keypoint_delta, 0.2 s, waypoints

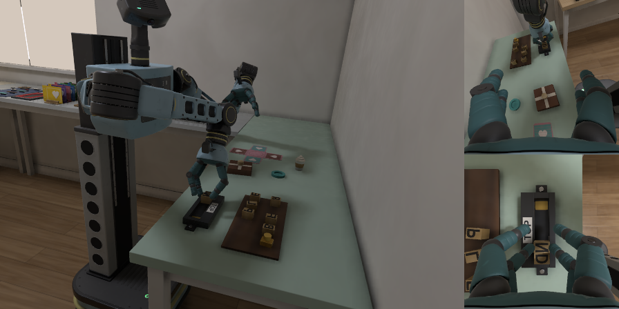R -42 379 715, -12 89 -45, -97 -1 25, 34, tips 19 -25 131, 19 25 131, -19 20 132, -19 -19 132. L 39 220 1038, -14 56 -82, -91 26 33, 112, tips 19 66 131, 19 -66 131, -19 -66 131, -19 66 131. Camera 428, 3 35 94, 100 -8 0

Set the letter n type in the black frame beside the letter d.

R500503500505501500496501502t500501500i500500500m500484495r500515495 L500500500500500500500500500
